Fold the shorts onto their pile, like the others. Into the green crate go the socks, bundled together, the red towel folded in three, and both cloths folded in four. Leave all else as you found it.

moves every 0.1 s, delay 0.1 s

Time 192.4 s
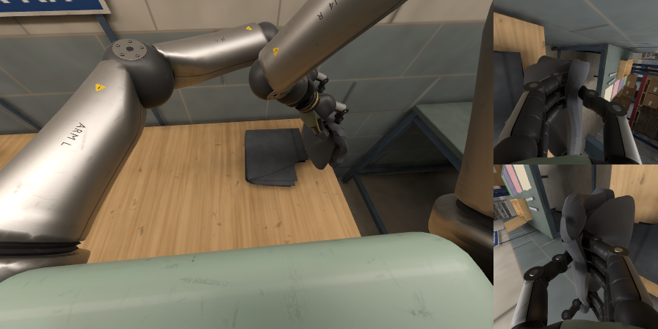C557 R563594349574565519434576498008t500489643i523511645m500514646r477513646e545489305 L562594389574564522565424502006t500510643i523490646m500486646r477490645e453539318 E495557

R481522498 L480521499500500501500
R480521498500500502500 L480521499500500502500
R480520498 L480520499
R480520498500500502500 L480520498500500502500
R480521497500500502500 L479521498500500502500
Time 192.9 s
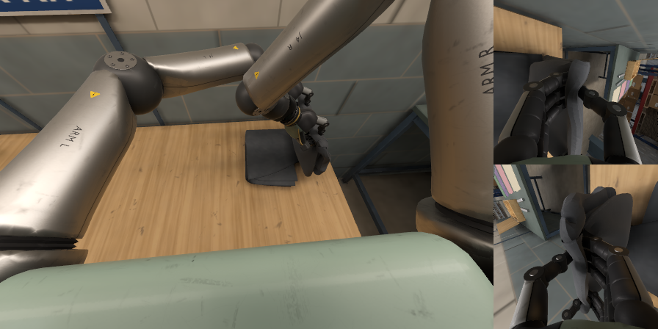C557 R554606349572567519433574498008t500489643i523511645m500514646r477513646e539498311 L553606389572566523567426502006t500510643i523490646m500486646r477490645e445543320 E495557

R480521498500500502500 L480521498500500503500
R480520498500500503500 L480520499499500503500
R480520498500500503500 L480520499499501503500
R480520498500500503500e485517506 L480520498499501503500
R479520498499501503500e485517505 L479519498499500503500
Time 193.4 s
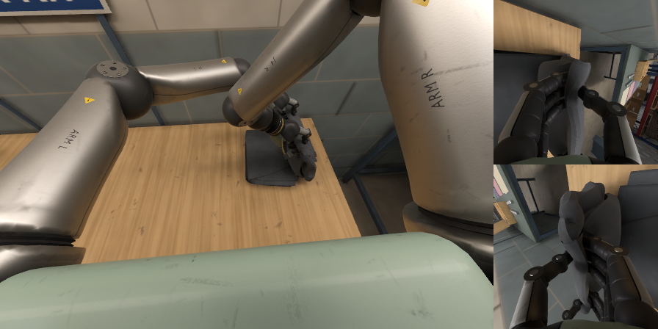C557 R544617349569570518429571498008t500489643i523511645m500514647r477513646e533506315 L542617388569569521571429502006t500510643i523490646m500486646r477491645e439547320 E495557

R478519498499501503500 L478518498499500503500
R478518498499500503500 L478517498499501503500
R477516499499500504500 L477516498499501503500
R477515499499501504500 L476514498499501504500
R476514498499501504500 L475513499499501505500
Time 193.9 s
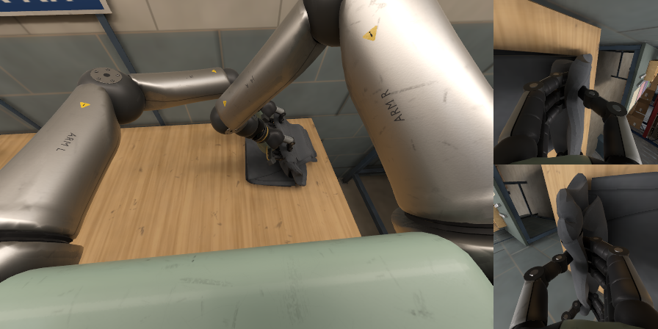C557 R532627348565574515425566497008t500489643i523511645m500514647r477513646e526514317 L531627388565573519574433502006t500510643i523490646m500486646r477490645e434550320 E495557

R475513498499501505500 L475512499499501505500
R475511499499501505500 L475511498499501504500
R475511499499501504500m500489496 L474510498499500504500
R475510499499501504500 L474510498499500505500
R475510498499500505500 L475509498499501506500
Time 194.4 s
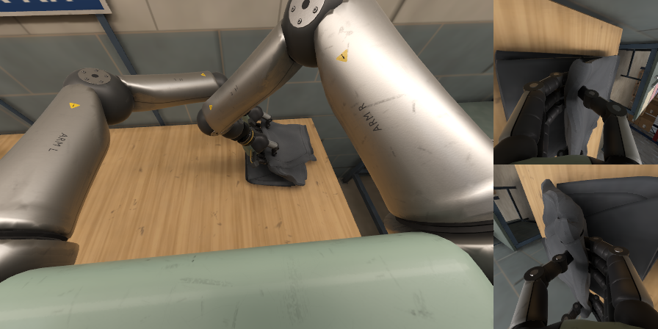C557 R519634348560579512420560498008t500489643i523511645m500515647r477513646e521521318 L517634388559579517580439503006t500510643i523490646m500486646r477490645e428549319 E495557

R475509498500500506500e498512503 L476508498500501506500
R482506498500500505500e502512505 L482505498500500504500r500507497
R490503498500500503500e502507503 L489504498500500503500
R496501498500500502500e500503501 L495502498500500502500
R499500499e499501500
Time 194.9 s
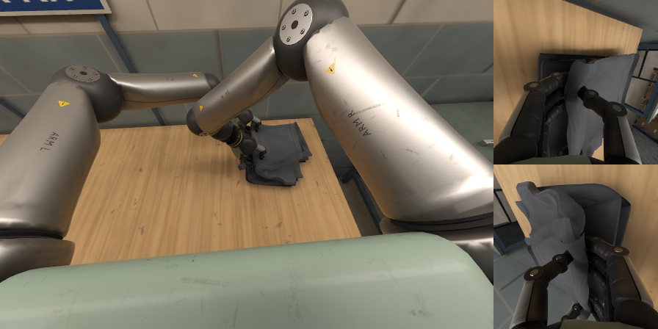C557 R508639347553584510416554498008t500489643i523511646m500514647r477512646e520527319 L506639387553584516584446502006t500510643i523490646m500486646r477490645e425548319 E495557

R500499499
hold
hold
hold
R500499499500500501500 L500499499500500501500
R499500499500500503500t500514493m500490496r500491497 L499500499500500503500t500488495m500510497r500506498
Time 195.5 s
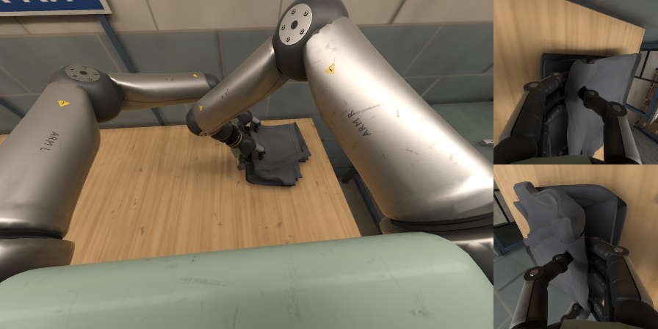C557 R507639347552585510415553497008t500489643i523511646m500514647r477512646e520526319 L506639387552584516585447502006t500510643i523490646m500486646r477490645e425548319 E495557

R498502499500500504500t500513494r500492497 L498501499500500505500t500490496i500505498m500509497r500505498
R498503499500500506500t500512495i500493498m500491497 L497502499500500506500t500491496m500508497r500504498
R498502498500500506500t500508497i500496499m500493498r500494498 L496502499500500506500t500495498i500503499m500506498r500502499
R497502498500500506500t500500499i500501500m500497499r500499500 L496502499500500506500t500501500i500499500m500503499r500498500
R496502499500500507500t500493501i500505500m500502499r500505500 L496501499500500506500t500508502i500493501m500497500r500493501
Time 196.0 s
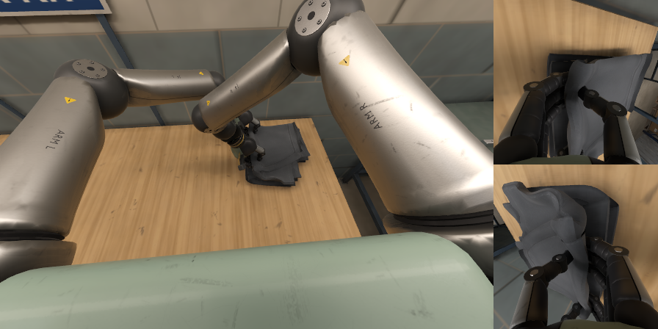C557 R506641347545589510411545497009t500489643i523512646m500515647r477513646e524525321 L504641387544588515589455502007t500510643i523489646m500486647r477490646e428546319 E495557

R496501499500500507500t500495501i500502500m500500499r500502500 L496500499500500507500t500506502i500496501m500499500r500496501
R497500499500500506500t500493501i500505500m500503500r500505500 L497500499500500507500t500508501i500494500m500496500r500494501
R497500499499500505500t500495501i500503500 L497499499499500506500t500505501i500498500m500499500r500498501
R497500499499500505500t500492501i500505500m500505500r500507500 L497499499499500505500t500507500i500496500m500496500r500496500
R498499499499500505500t500491500i500505500m500506500 L498500499499500505500t500507500i500494500m500494500r500494500
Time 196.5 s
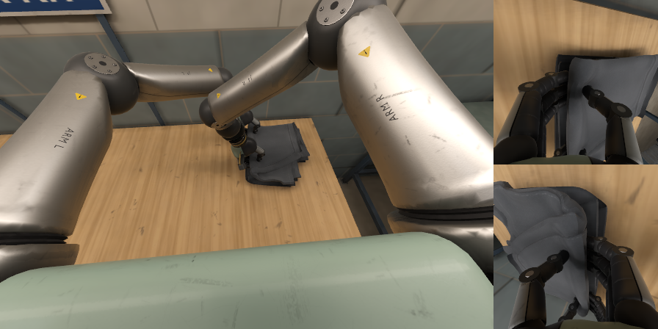C557 R503641347534593509406535497021t500480645i523518646m500518647r477519647e531524323 L502641387534593514594466503020t500520645i523483647m500482647r477483647e435543320 E495557

Rt500496500 L499500499i500495500m500495500e510507500
Rm500502500 L500499498t500502500e502513500
Rt500501500 Le498516501
Lt500499500e499515501
R500500499500500502500t500498500i500503500m500503500r500502500 L499499498499500501500t500502500i500497500m500497500r500497500
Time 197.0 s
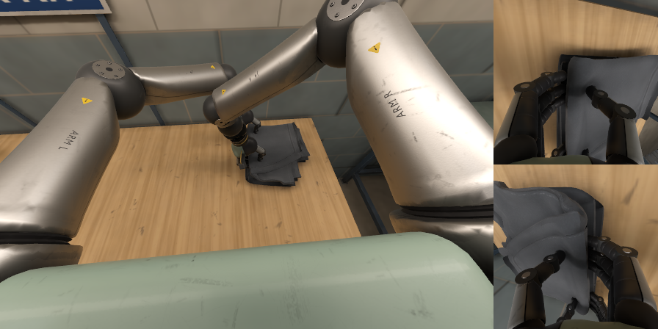C557 R503641347531595509405531497031t500475645i523522647m500523647r477523647e534524324 L502642387531594513595469503031t500525645i523477647m500477647r477477647e436547320 E495557

R499501498500500504500 L499500498499500503500
Rr500502500 L500499499499501504500e514506501
R500499499499501502500 Le510514500
Le505516499
R499499500500500500500 L499499499e503515499
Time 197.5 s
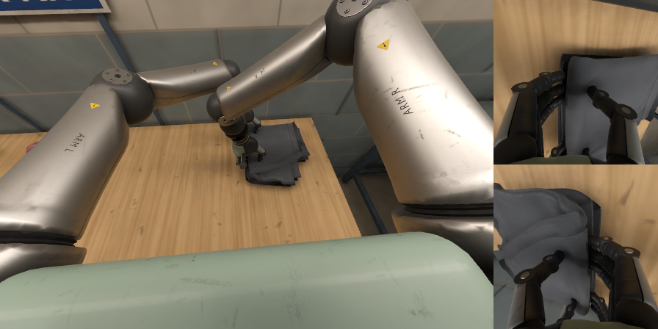C557 R502641347527596507404527497035t500473645i523525647m500526647r477526647e537523325 L501641387527596512596472503035t500527645i523475647m500474647r477474647e439550320 E495557

Le504516498
Lt500499500i500501500m500501500r500501500e505515499
R500499499500500502500t500497500i500503500m500503500r500503500 L500499498500500502500t500503500i500497500m500497500r500497500
R498500498500500504500 L499500498499500504500
R499499499500500503500e508504503 L499498499e514503499
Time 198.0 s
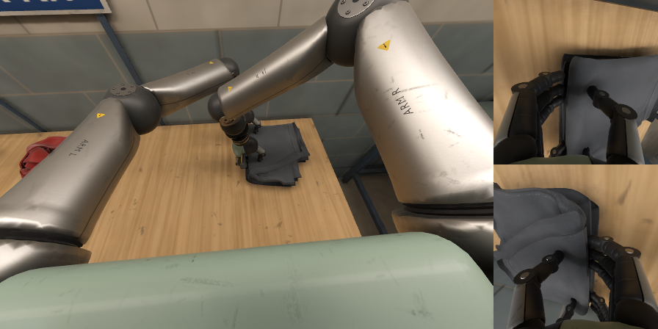C557 R502642347525596507403526497038t500472645i523527647m500527647r477527647e538523325 L501642387525596511597474503037t500528645i523473647m500473647r477473647e440557320 E495557

Le508508499
L499500498500500501500
R498499499500500501500t500498500i500502500m500502500r500502500 L498499498t500502500i500498500m500499500r500499500e507506500
R497499498499500503500t500497500i500503500r500503500 L497499498500500503500t500503500i500497500m500497500r500497500e511504499
R497499499499500504500m500502500 L496499498499500504500e516503498
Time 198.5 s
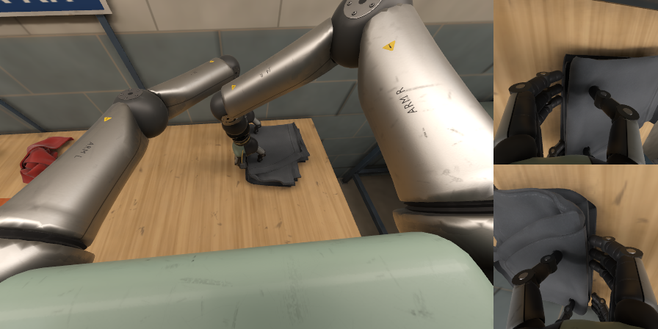C557 R501642347522597507403523497043t500469645i523529647m500529647r477529647e541524326 L500642387523597511597477503042t500531645i523471647m500471647r477471647e443559320 E495557

Le514503499
hold
Ri500501500m500501500 Le506505499
R496499499500500502500t500497500i500503500m500503500r500503500 L496499498500500502500t500503500i500497500m500497500r500497500
R493499499500500504500t500499500i500501500m500501500r500501500 L493500498499501504500t500501500i500499500m500500499r500500499
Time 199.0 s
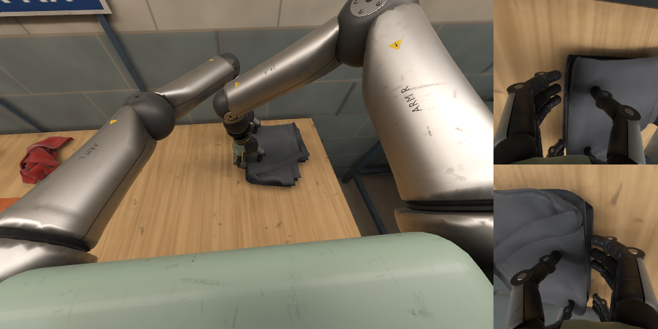C557 R500642347519598506402520497046t500467645i523531647m500531647r477531647e543524326 L499642387519598510598480503046t500533645i523469647m500469647r477469647e446561319 E495557

R490499498500500504500t500496500i500504500m500504500r500504500 L490498498500500504500t500504500i500497500m500497500r500497500
R486499498500500504500t500499500i500501500m500501500r500501500 L485498497500500504500t500501500i500499500m500499500r500499500
R477498498500500504500t500496500i500504500m500504500r500504500 L476497497500500505500t500505499i500496500m500496500r500496500e491491502
R471495498500500505500t500495500i500504500m500504500r500504500 L471495498500500505500t500506499i500495500m500495500r500495500e487486503
R472488498499500505500t500494500m500504500 L471487498500500505500e486482502
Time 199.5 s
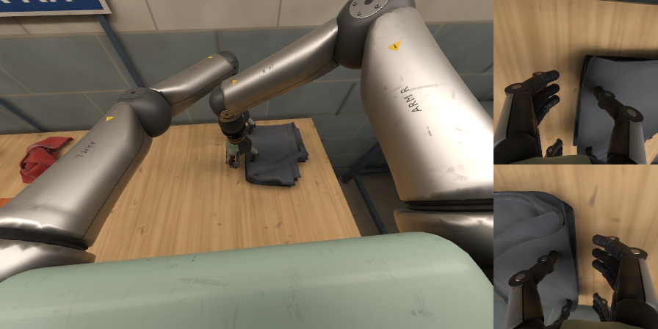C557 R491641347512599506401512497054t500463645i523535647m500535647r477535647e542525326 L490641387511599509599489503055t500538645i523465647m500465647r477465647e445559320 E495557

R477480498500500505500 L476479497500500505500e490478502
R485473499500500505500 L486472497500500504500t500499500e499474500
R493469498500500504500t500500499e508485495 L494469497499500504500e508479500
R497467499500500504500t500501500e513486494 L497468497499500504500e512479499
R499469498499500504500e514487494 L494468497499499504500e510479497
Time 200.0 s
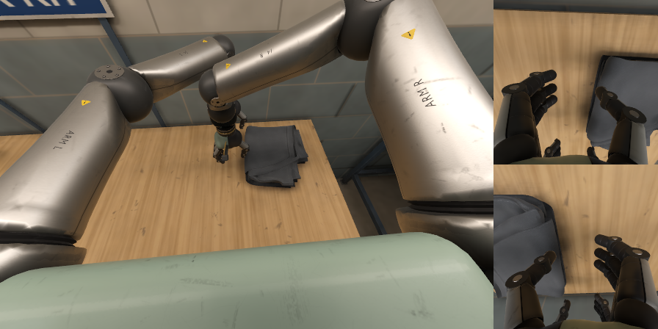C557 R482629347503600505400503497061t500459645i523537647m500538647r477538647e542520325 L481630387503600509600496503061t500541645i523462647m500462647r477462647e439547320 E495557

R501472496499499503500t500501500 L486470495499499503500e496477497
R503481490499498501500 L478480488498498501500e482479497
R504485487499498500500 L473486484498498500500e473479496
R505489485498499499500 L472489481498498500500e471480494
R508492484498499499500 L473492480498498500500e471481492
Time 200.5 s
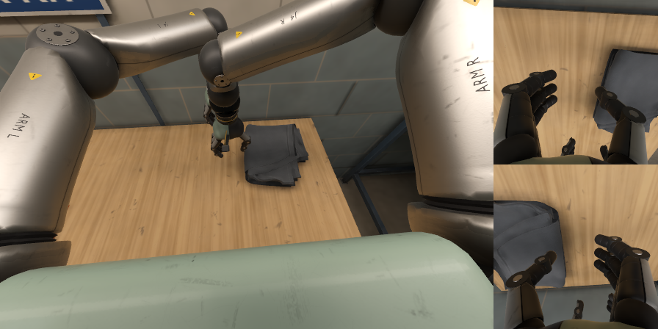C557 R483617343499600504400500494060t500460645i523537647m500538647r477538647e549512322 L471617382500600506600500505060t500540645i523462647m500462647r477462647e432534318 E495557

R509494483 L474493480498499500500e474481491
R509495483499499500500 L474494479498499500500e474480489
R510496483499499500500 L474496479e475482488
R510496483 L474497479498499499500e475487488
R510497483499499500500 L474497479
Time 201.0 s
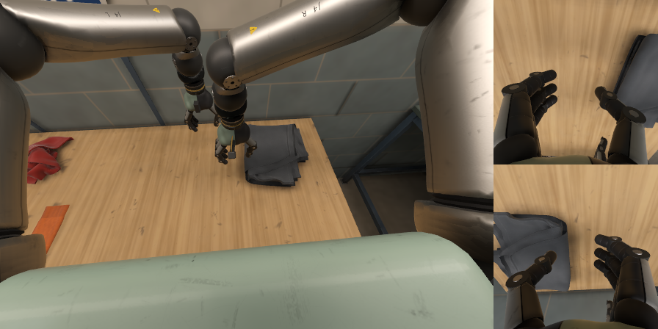C557 R488614334500600502400500493060t500460645i523537647m500538647r477538647e554509321 L457614371500600503600500507060t500540645i523462647m500462647r477462647e415522312 E495557

R510498483 L474497479499499500500
R511498482499499500500 L474498479499499500500
R512498482 L474498478498499500500
R512498483499499500500 L475498479
R509499487 L481499484
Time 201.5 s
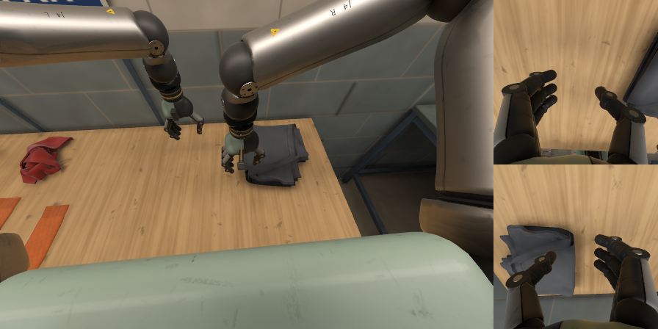C557 R494613325500600501400500491060t500460645i523537647m500538647r477538647e561508320 L442613360500600501600500509060t500540645i523462647m500462647r477462647e399520304 E495557

R506500491 L488499490
L495499495
R502499498
hold
hold
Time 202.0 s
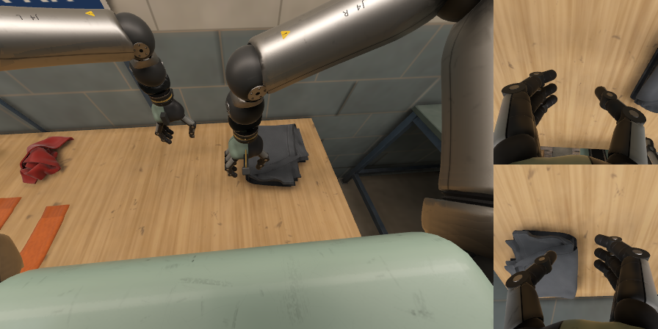C557 R496613322500600500400500490060t500460645i523537647m500538647r477538647e564508320 L438613356500600501600500509060t500540645i523462647m500462647r477462647e393520300 E495557

L500499499
B500502500
B498507500
R500500499 B497513500
B496518500
B495523500
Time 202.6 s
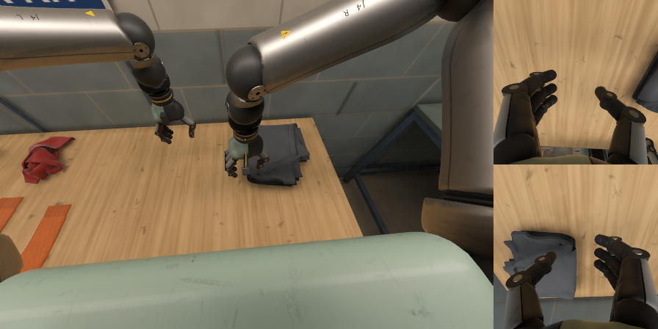C557 R496613322500600500400499490060t500460645i523537647m500538647r477538647e563508320 L437613356500600500600500509060t500540645i523462647m500462647r477462647e392520300 E495557

B493528499
B492532499
B492537500
B491542500
B490546499
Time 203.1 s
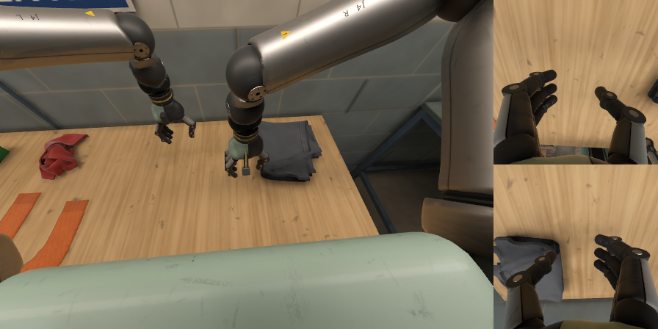C557 R496613322500600500400500490060t500460645i523537647m500538647r477538647e563508320 L437613356500600500600500509060t500540645i523462647m500462647r477462647e392520300 E495557

B488550500
L500499498 B487554500
B487558499
L499499498500499500500 B487560499
B486562500
